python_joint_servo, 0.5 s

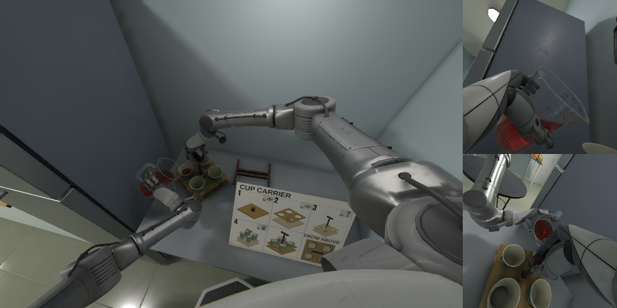R joints 67 35 -79 80 101 -46 -44, 662 -32 197, 0 -2 -100, -1 100 -2, 10, tips 16 33 135, 24 56 135, 7 63 137, -12 64 133. L joints 31 14 -69 68 112 98 -30, 666 150 142, 96 14 -22, -8 -66 -75, 104, tips 9 10 133, 24 -113 133, 6 -111 136, -12 -111 132. Torso joints 930. Base. Head -17 49. Camera 133 -23 825, 63 -19 -75, -29 -96 0
right.servo_j([1.176, 0.606, -1.373, 1.401, 1.771, -0.807, -0.763])
right.gripper.move(0.010)
right.move_thumb(0.016, 0.033, 0.135)
right.move_index(0.024, 0.056, 0.135)
right.move_middle(0.007, 0.063, 0.137)
right.move_ring(-0.012, 0.064, 0.133)
left.servo_j([0.541, 0.247, -1.201, 1.193, 1.954, 1.717, -0.522])
left.gripper.move(0.104)
left.move_thumb(0.009, 0.010, 0.133)
left.move_index(0.024, -0.113, 0.133)
left.move_middle(0.006, -0.111, 0.136)
left.move_ring(-0.012, -0.111, 0.132)
torso.move(0.930)
base.move(0.000, 0.000, 0.000)
head.move(-0.299, 0.850)

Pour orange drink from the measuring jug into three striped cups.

right.servo_j([1.109, 0.664, -1.474, 1.632, 0.962, -0.628, 0.421])
right.gripper.move(0.000)
right.move_thumb(0.018, 0.048, 0.131)
right.move_index(0.024, 0.054, 0.134)
right.move_middle(0.006, 0.058, 0.134)
right.move_ring(-0.011, 0.060, 0.131)
left.servo_j([0.542, 0.269, -1.230, 1.232, 1.964, 1.733, -0.554])
left.gripper.move(0.090)
left.move_thumb(0.011, -0.040, 0.135)
left.move_index(0.024, -0.090, 0.137)
left.move_middle(0.007, -0.095, 0.136)
left.move_ring(-0.011, -0.106, 0.133)
